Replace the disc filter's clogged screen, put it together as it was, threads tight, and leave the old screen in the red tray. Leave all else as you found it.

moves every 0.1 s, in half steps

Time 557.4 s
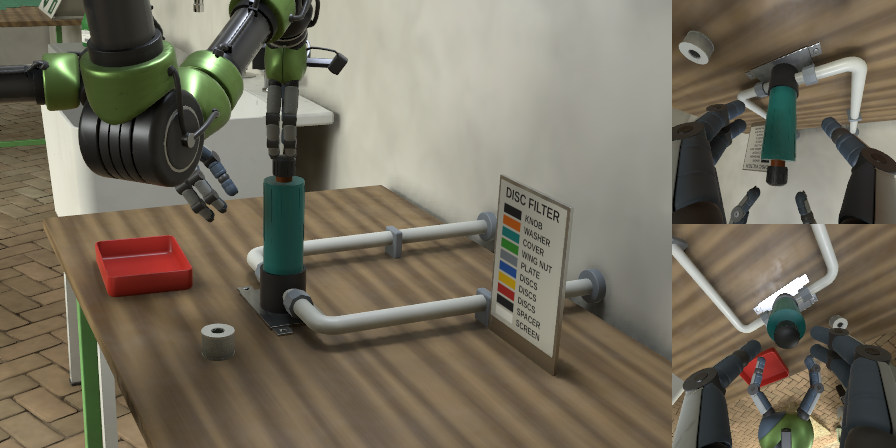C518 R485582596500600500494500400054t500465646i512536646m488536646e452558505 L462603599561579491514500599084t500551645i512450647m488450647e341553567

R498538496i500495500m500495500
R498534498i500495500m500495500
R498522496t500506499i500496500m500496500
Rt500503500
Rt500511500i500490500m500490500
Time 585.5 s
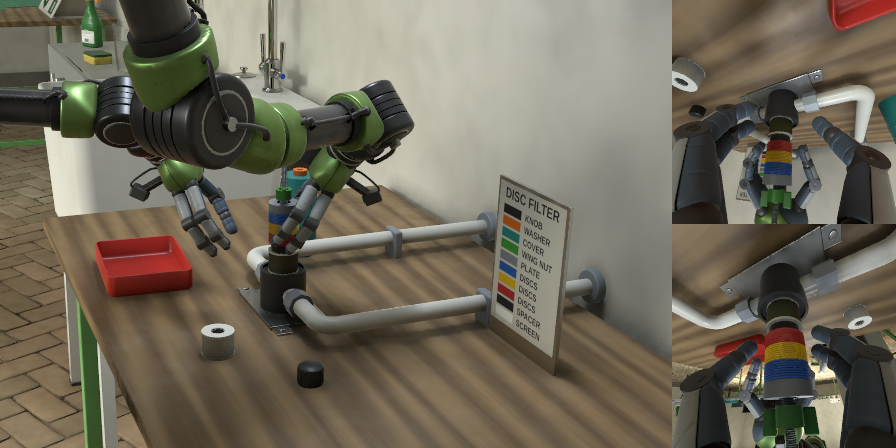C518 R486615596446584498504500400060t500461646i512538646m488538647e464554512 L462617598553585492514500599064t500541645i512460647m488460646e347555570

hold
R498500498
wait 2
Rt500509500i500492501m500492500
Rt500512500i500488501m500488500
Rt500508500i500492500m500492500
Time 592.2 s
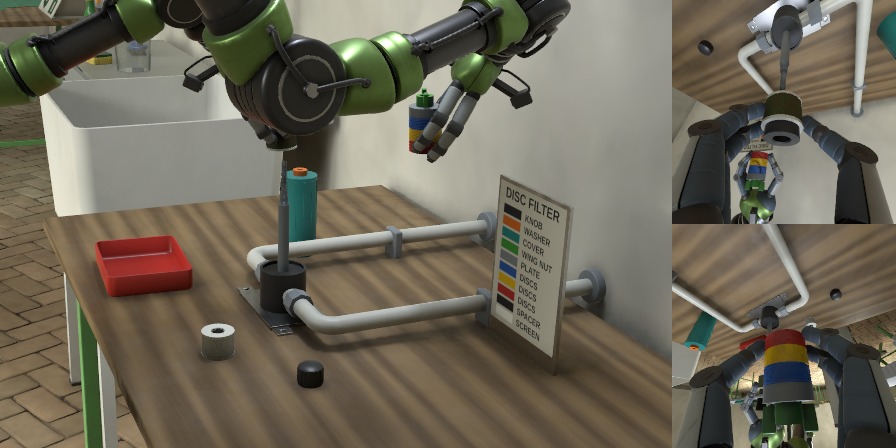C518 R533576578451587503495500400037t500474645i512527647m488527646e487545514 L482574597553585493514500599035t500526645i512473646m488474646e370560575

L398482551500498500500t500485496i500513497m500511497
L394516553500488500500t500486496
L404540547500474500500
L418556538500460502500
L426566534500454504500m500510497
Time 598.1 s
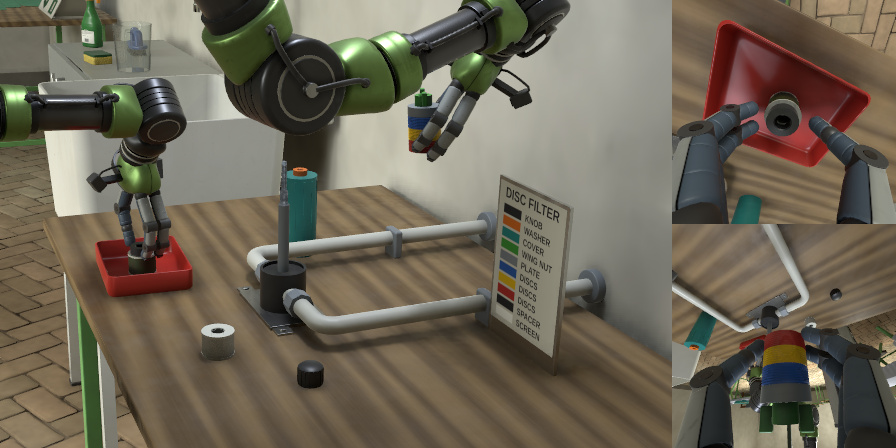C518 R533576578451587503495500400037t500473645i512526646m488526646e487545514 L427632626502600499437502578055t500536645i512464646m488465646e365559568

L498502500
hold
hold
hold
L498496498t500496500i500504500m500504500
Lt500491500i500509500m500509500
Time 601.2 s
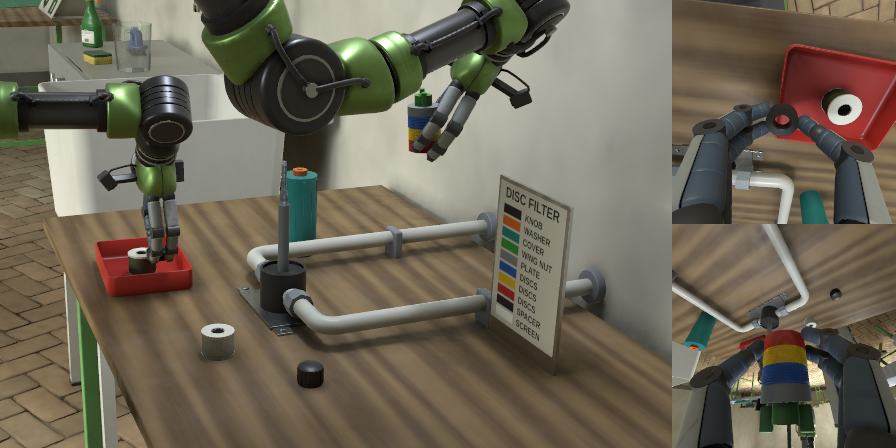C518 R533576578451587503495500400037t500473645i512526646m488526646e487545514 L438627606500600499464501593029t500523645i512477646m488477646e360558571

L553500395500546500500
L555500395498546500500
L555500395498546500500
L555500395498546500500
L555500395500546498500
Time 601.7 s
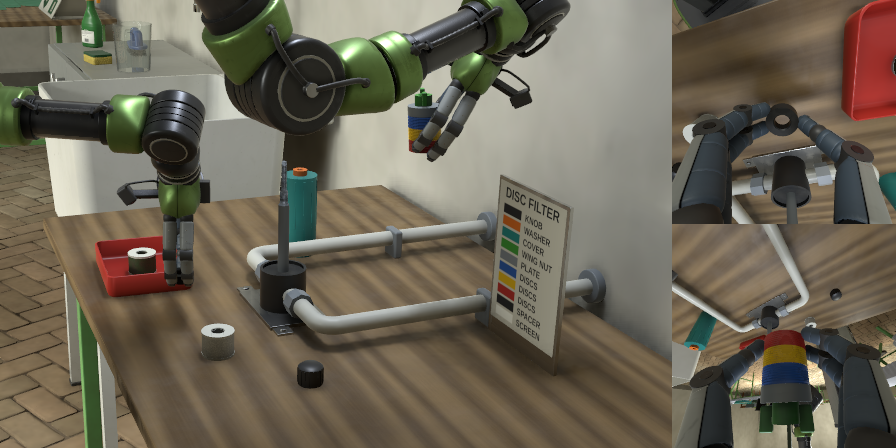C518 R533576578451587503495500400037t500473645i512526646m488526646e487545514 L450627584499600500497500600029t500523645i512477646m488477646e365559577

L553500395500546498500
L553498397498546500500
L553498399498544500500
L551500403498542500500
L542500418500536500500
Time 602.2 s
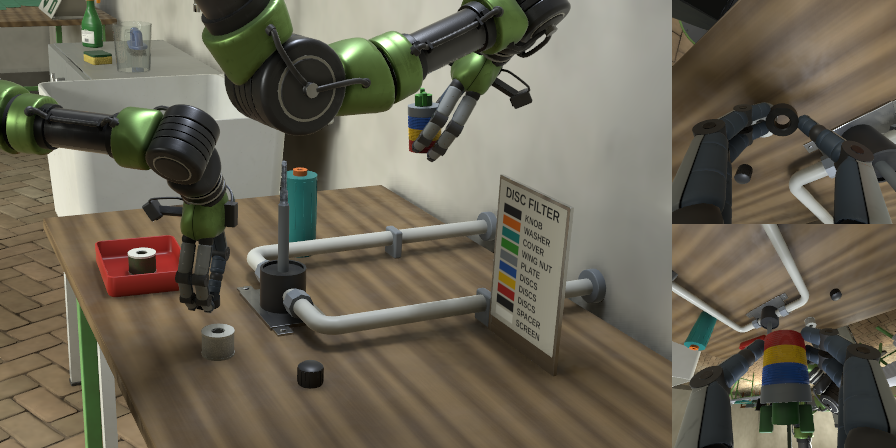C518 R533576578451587503495500400037t500473645i512526646m488526646e487545514 L461627563499600500530500595029t500523645i512477646m488477646e375560576

Ri500489498m500490498 L533500436500528500500
L518498463
L507498482498508498500
hold
Rt500513496i500489497m500490497
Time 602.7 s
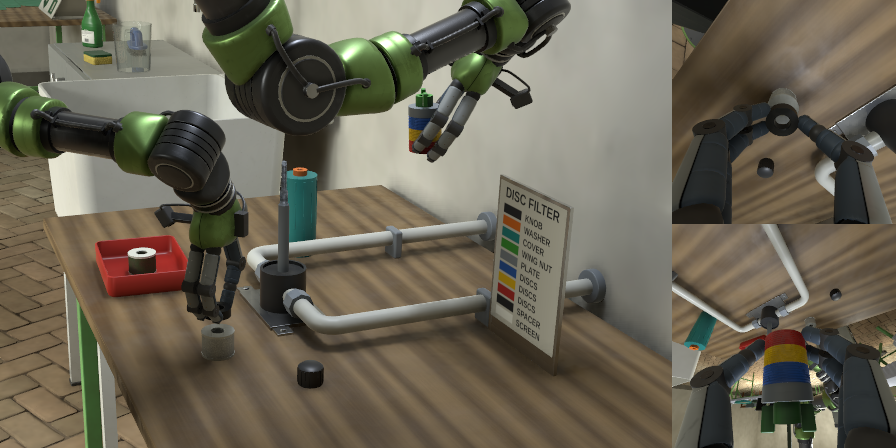C518 R533576578451587503495500400037t500473645i512527646m488527646e487545514 L465627556500600500539500592029t500523645i512477646m488477646e380560574

Rt500512497m500491498
Rt500511497i500490497
L498506500
L498516502
L498524502500500502500
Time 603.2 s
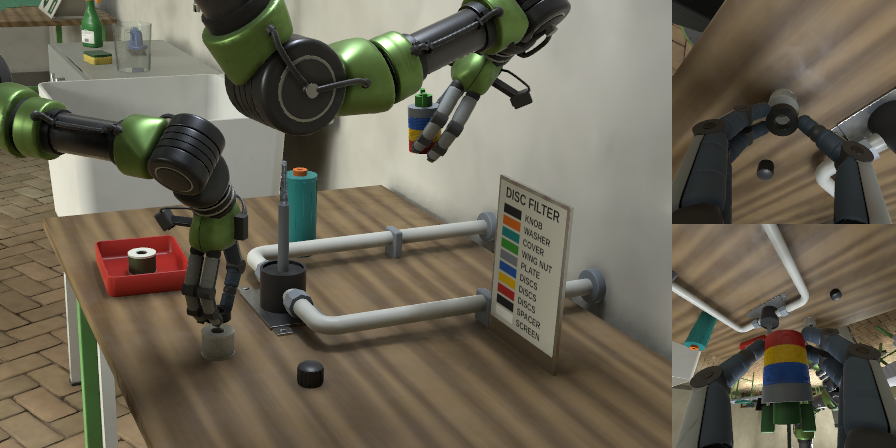C518 R533576578451587503495500400037t500473645i512527646m488527646e487545514 L465629556500600500539500592029t500523645i512477646m488477646e380560574

L498524500
Rt500512497 L498520500
L498514500
L498508500
hold
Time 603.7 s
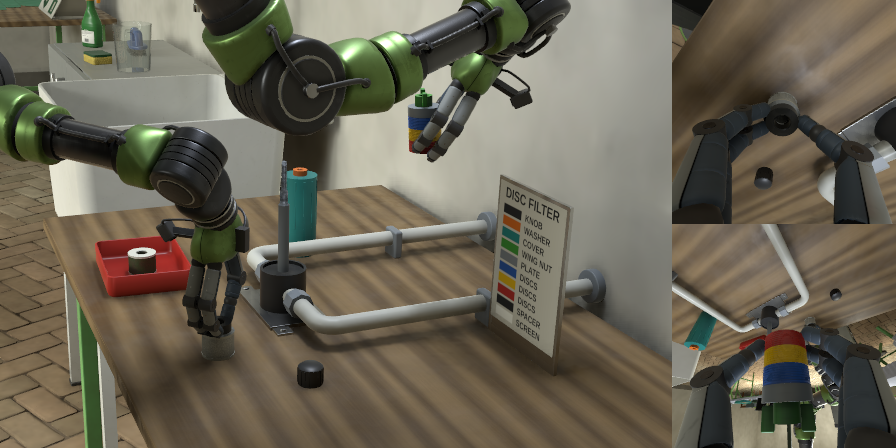C518 R533576578451587503495500400037t500473645i512527646m488527646e487545514 L465632556499600500539501592029t500523645i512477646m488477646e381560574

Lt500496499i500503500m500503500
L498498500t500499500i500500501m500500501
L498496500t500502500i500498500m500498500
L498494500t500503500i500497500m500497500
L498494500t500501500i500500499m500500499
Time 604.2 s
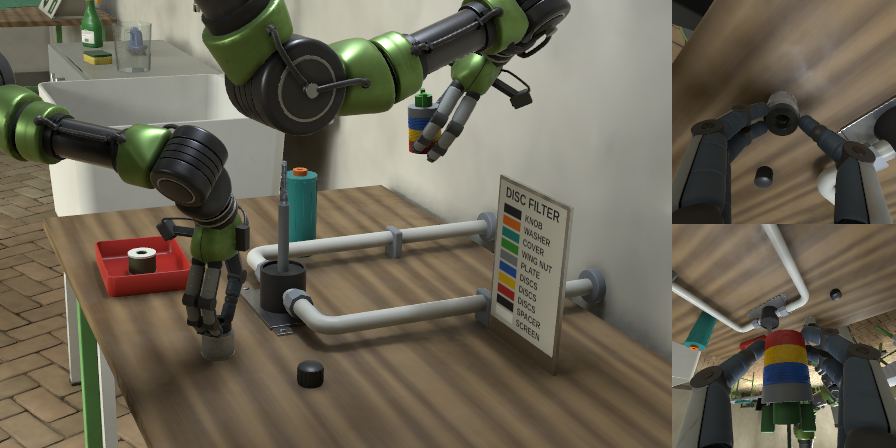C518 R533576578451587503495500400037t500473645i512527646m488527646e487545514 L465632556499600500539501592034t500525645i512475647m488475647e381560574

Lt500501500i500499500m500499500
L496498500500498496500t500510500i500491500m500491500
L496502500495498488500t500514500i500487500m500487500
L494506500491500476500
L492510502486500467500
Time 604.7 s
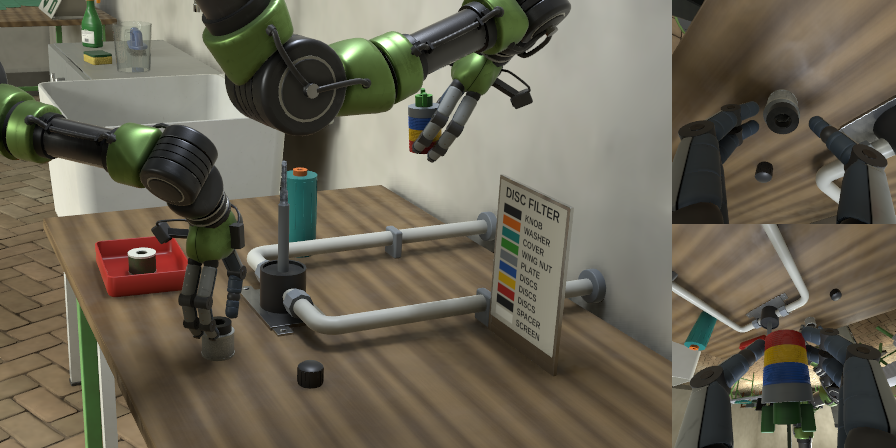C518 R533576578451587503495500400037t500473645i512527646m488527646e487545514 L465632556507600497539500592057t500538645i512464647m488464646e377560575

L490512502484500459500
L492514502482500457500
L492518502482500455500
L494520502482500455500
L494520500484500461500
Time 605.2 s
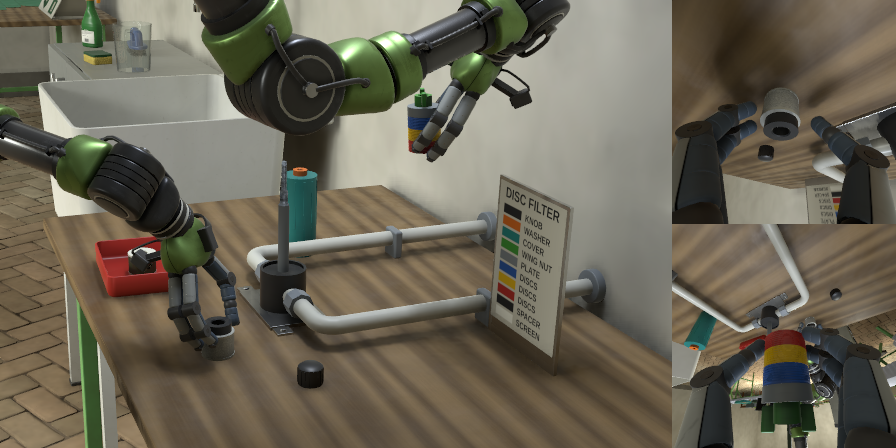C518 R533576578451587503495500400037t500473645i512527646m488527646e487545514 L464636557538591484539500592060t500539645i512462646m488462646e363559582

L494516500486500469500
L494512498491502478500
hold
L498502498498500494500
hold
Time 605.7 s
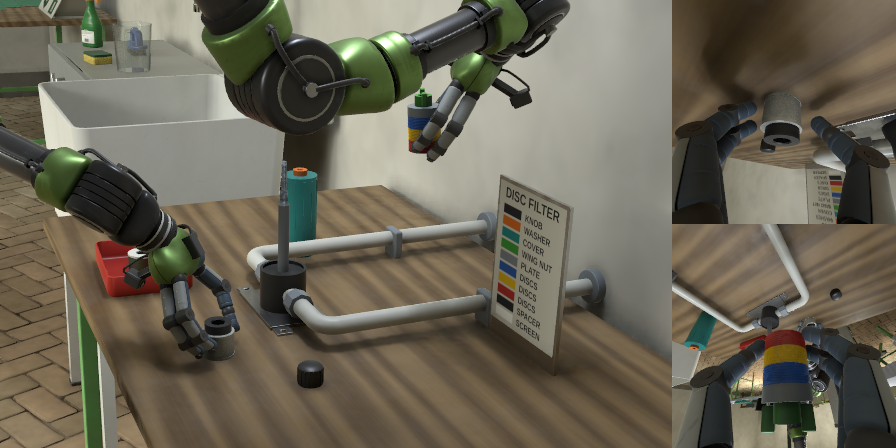C518 R533576578451587503495500400037t500473645i512527646m488527646e487545514 L464638557549585479539500592060t500539645i512462646m488462646e357557584

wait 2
Lt500496500i500504500m500504500
Li500503500m500503500
Lt500497500
L498498498t500491500i500510500m500510500
Lt500495500i500504500m500504500
Lt500486497i500511498m500510498
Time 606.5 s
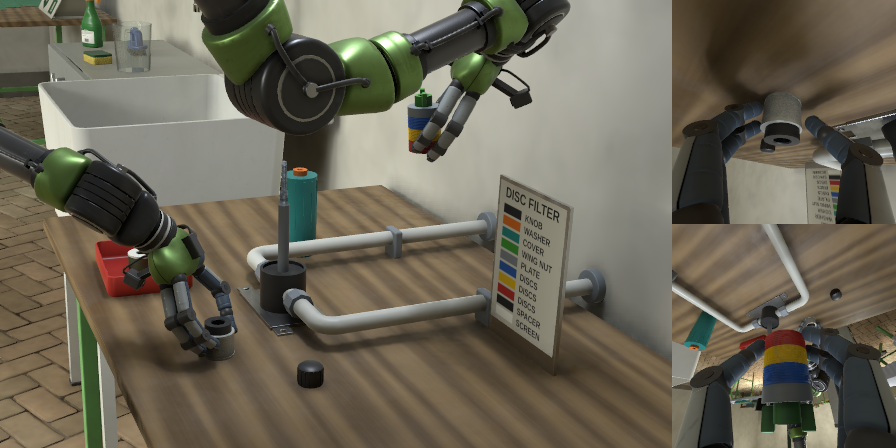C518 R533576578451587503495500400037t500473645i512527646m488527646e487545514 L464638557549585480539500592044t500531645i512470647m488470646e357557584

Lt500495500i500505500m500505500
L498496500
L498482500t500496500i500504500m500503500
L498460500t500486496i500510498m500509498
L502428504t500479492i500515495m500514495
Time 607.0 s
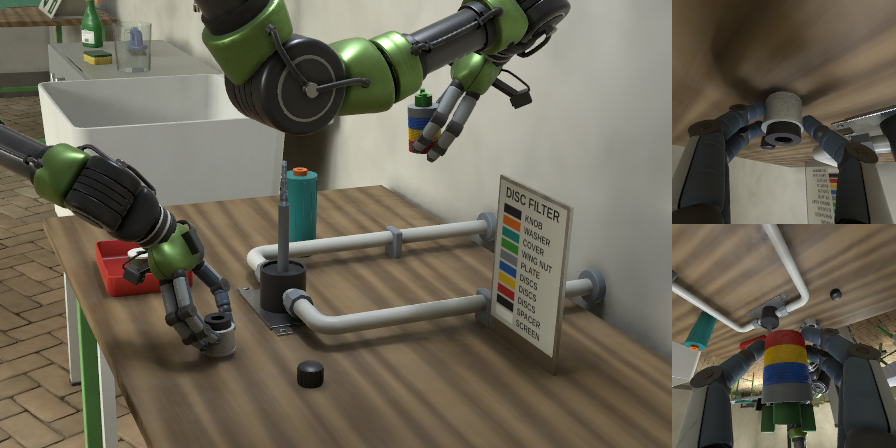C518 R533576578451587503495500400037t500473645i512527646m488527646e487545514 L464635557549585480539500592037t500527645i512473647m488473646e356557585

L505400512500498500500t500482493i500514496m500513496
L513382527500492502500t500483495i500515496m500515497
L520378543500488502500t500484495
L525378553500484502500m500515496
L527378557502484502500
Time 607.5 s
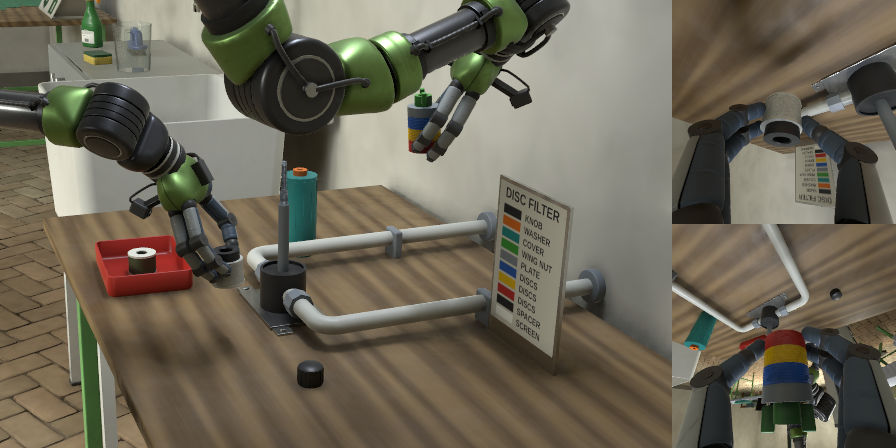C518 R533576578451587503495500400037t500473645i512527646m488527646e487545514 L467612563549585482533500594035t500525644i512473646m488473647e353556584

L529378557502482502500t500485495i500514496m500514496
L527378557502482502500t500485496m500513497
L527378557500482502500t500486496
L527380559500482504500i500513497
L531388565502484504500
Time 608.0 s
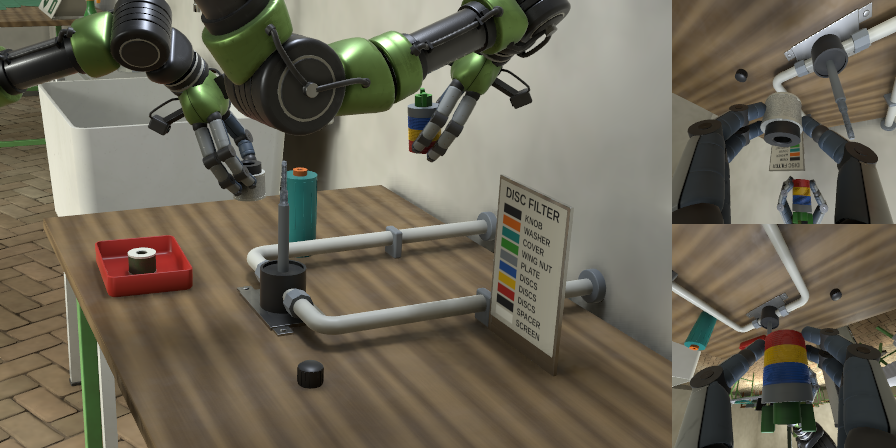C518 R533576578451587503495500400037t500473645i512527646m488527646e487545514 L473588575549586488522500598035t500526645i512473646m488473646e360558578

L538402574502486502500m500512497
L542438586t500486496i500512497
L544474590500494500500
L534508572
L520526547
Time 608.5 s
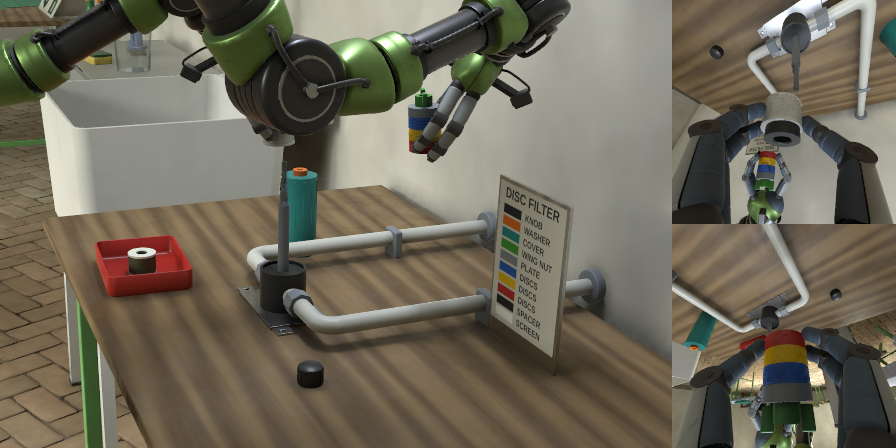C518 R533576578451587503495500400037t500473645i512527646m488527646e487545514 L483574593548587492514501599035t500526645i512473646m488473646e374560575

L507524522
hold
hold
L498500498502500500500
hold
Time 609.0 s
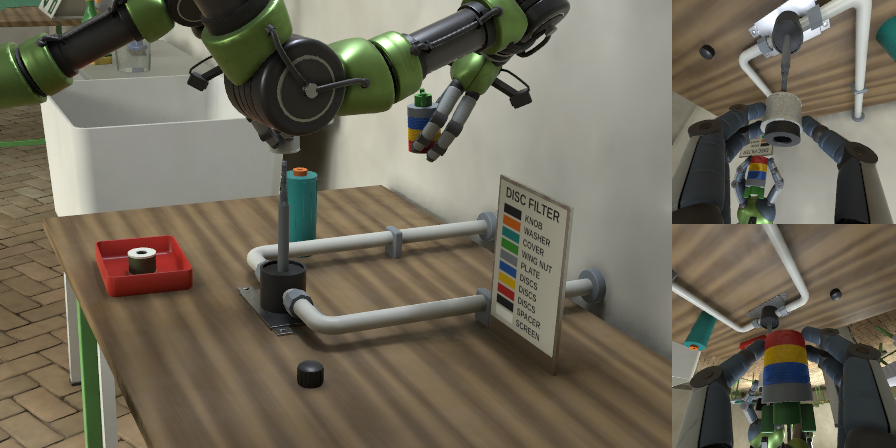C518 R533576578451587503495500400037t500473645i512527646m488527646e487545514 L484577596549587493514500599035t500526645i512473646m488473646e374560575

hold
hold
L498508498500500502500
L498518498500500506500
L500528498
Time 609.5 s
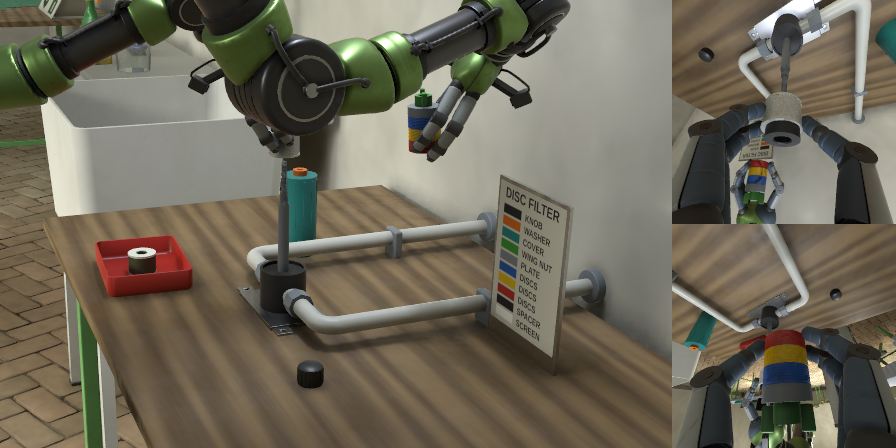C518 R533576578451587503495500400037t500473645i512527646m488527646e487545514 L484579596547588493514500599035t500526645i512473646m488473646e374560575

L500534498
L498546498
L498558498
L496568500t500487497
L496576500
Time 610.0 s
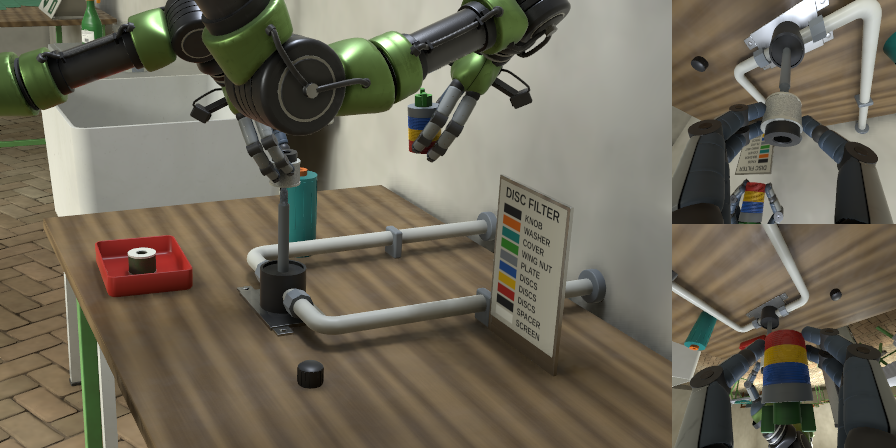C518 R533576578451587503495500400037t500473645i512527646m488527646e487545514 L484589596546589493514500599036t500526645i512473646m488473646e372560575

L496580500
L498582500
L498582500t500487496i500511497m500511497
L498582498t500488496m500510497
L498580498t500488497
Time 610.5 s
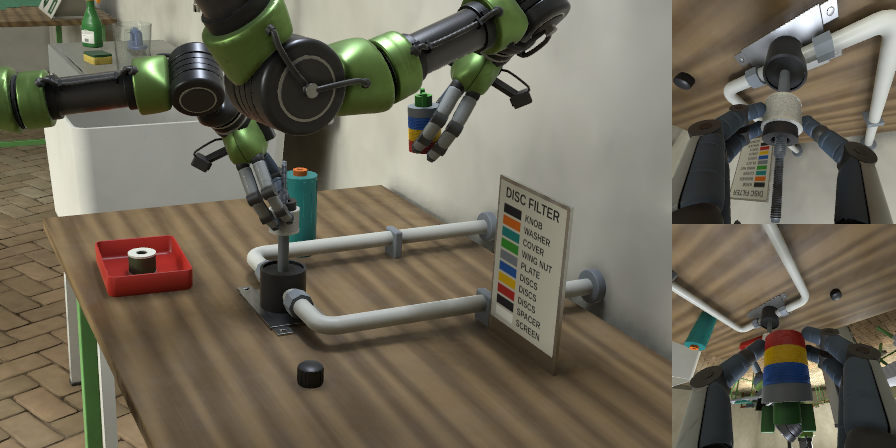C518 R533576578451587503495500400037t500473645i512527646m488527646e487545514 L484607596546589493514500599036t500526645i512473646m488473646e370560575

L496578498i500510497
L496564500
L496550500
L498536500
R494498500 L498528500t500487496i500511497m500510497
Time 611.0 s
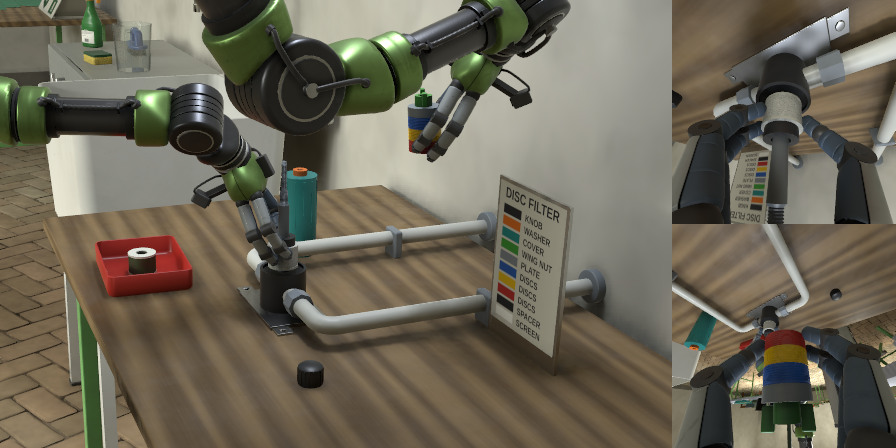C518 R533576578451587503495500400037t500473645i512527646m488527646e487545514 L484621596546589493514500599036t500526645i512473646m488473646e370560575

R476498507
R455500514500498502500 L498508500t500490497i500508498m500508498
R431500523500496502500 Lt500497500i500503500m500503500
R413500530500494502500 Lt500501500i500499500m500499500
R404502535500494502500 Lt500503500i500498500m500498500
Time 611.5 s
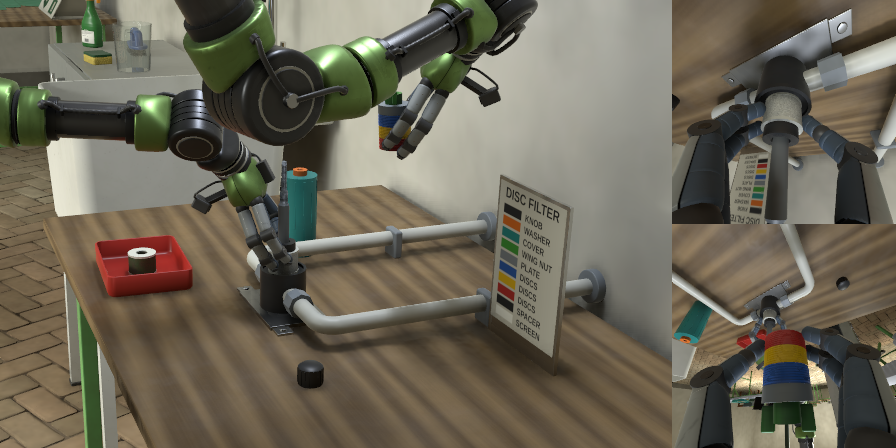C518 R521576582450587502497500400037t500473645i512527646m488527646e482548514 L484623596546588493514500599038t500527645i512472647m488472646e370560575

R400502537500496504500 L494500500t500501500i500500499m500500499
R400502535500496504500 L480494501t500501500i500499500m500499500
R402502535500496504500 L462486504t500506500i500494500m500494500
R400502535500494504500 L444470507498500496500t500512500i500489500m500486500
R400502535500494504500 L434454507498500492500i500490500m500486500
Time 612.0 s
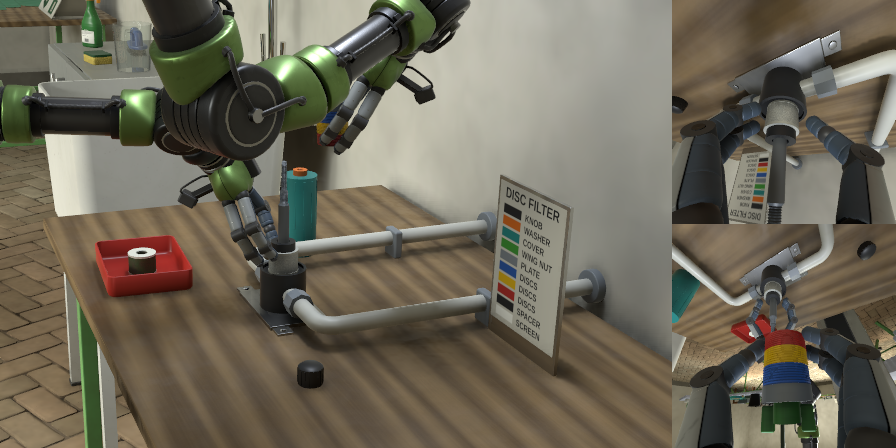C518 R500577590448585500501500400037t500473645i512527646m488527646e471552514 L477620597547588493514501599055t500536645i512465646m488463646e365559574

R404504533 L426430508497500488500t500508500m500493500
R413508528500496502500 L424410508499500484500m500499500
R437518521 L422396508499500480500
R461526512 L424394508499500480500
R482522505 L436408505499500484500m500501500
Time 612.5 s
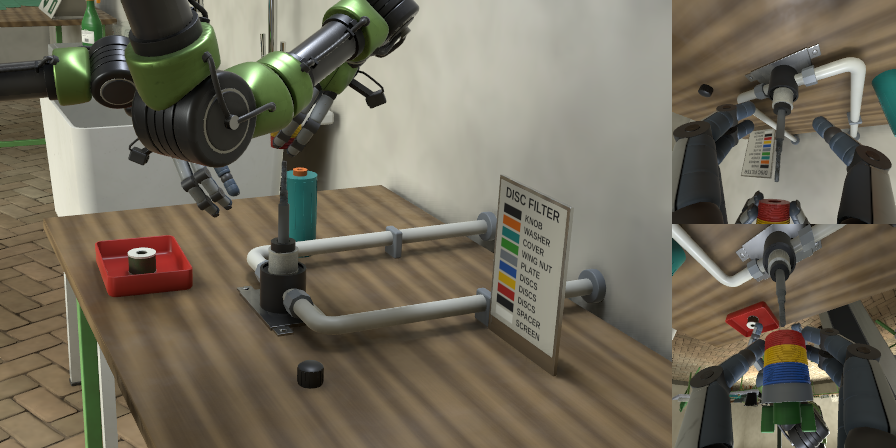C518 R486580595447585498503500400037t500473645i512527646m488527646e464554513 L462600599557581492514500599064t500541645i512461646m488459646e344554569

L452428502499500488500
L472458501500500492500
hold
hold
L498498498
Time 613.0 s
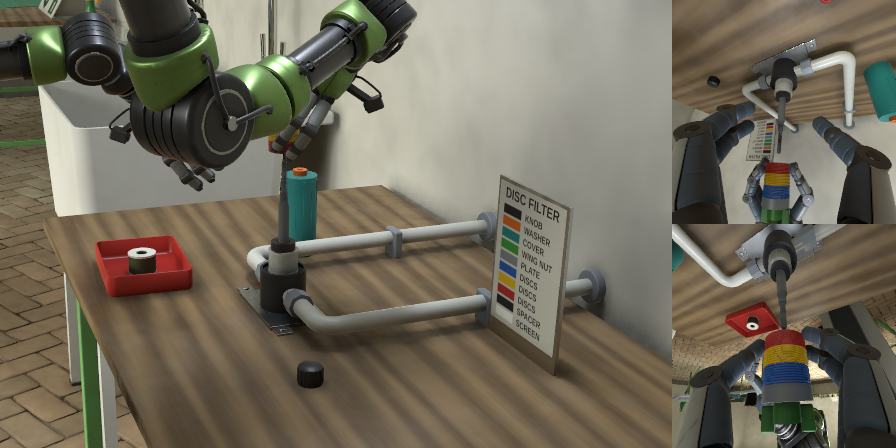C518 R485581595447585499503500400037t500473645i512527646m488527646e464554513 L457593599561579491514500599064t500541645i512461646m488459646e337550565

hold
hold
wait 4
R500510498502498502500 L501508516500496500500t500508500i500491500m500492500
R500522498504498504500 L502518538500490500500t500511500i500489500m500490500
R500536498504498504500 L505532568500484500500
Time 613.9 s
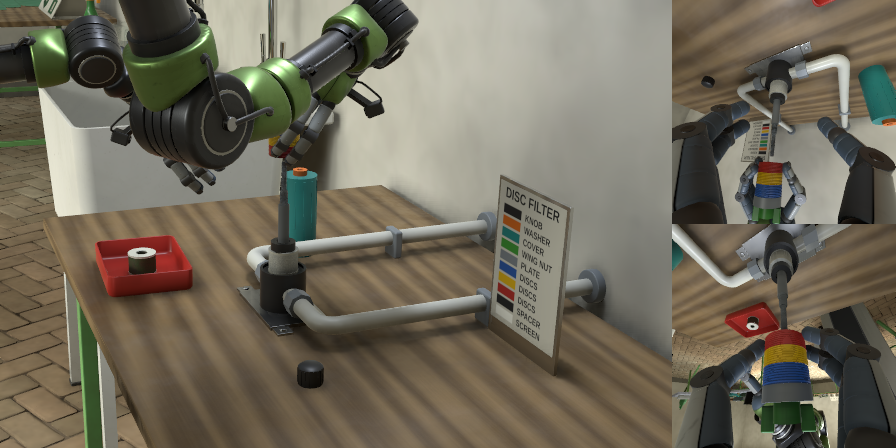C518 R485584595446584499504501400037t500473645i512527646m488527646e464554512 L457595603561579493511500599079t500549645i512453646m488453647e338551564

R500544498 L508542590500478500500t500505500
R500554498 L509548604500476500500
R500562498 L509550610500474500500
R498562498 L510550612500474500500
R498556498 L508552612502474500500
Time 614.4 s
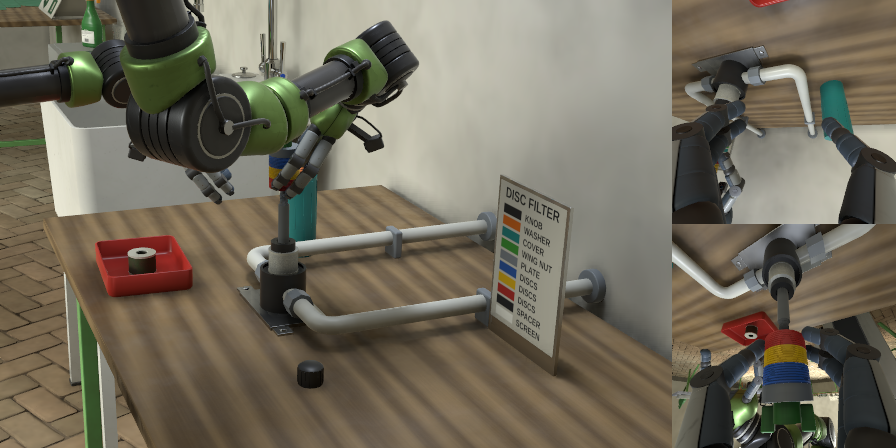C518 R486595595445584499504502400037t500473645i512527646m488527646e463555511 L459605623562579502495501600084t500552645i512450646m488450646e352555560

R498550500 L507550610502474500500
R498550498 L509552608502474500500
R498554498 L523554601502476500500
R498560498498500498500i500490498m500490497 L534556588502478502500
R500556498 L541548564
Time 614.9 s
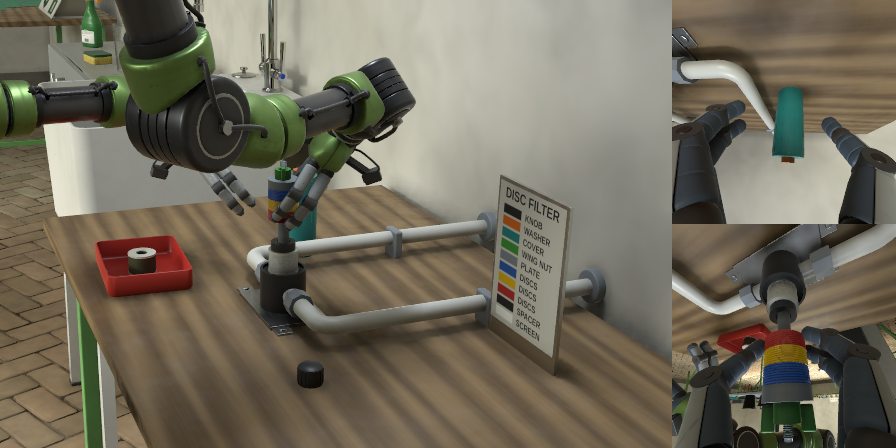C518 R485608595446584499504501400037t500473645i512527646m488527646e463555511 L464618648560579515476500597084t500552645i512450646m488450646e368559567

R500550500 L540538538500492500500
R500538498 L527522517
R498530498
hold
R498508498t500510497i500492498m500492498 L500498498
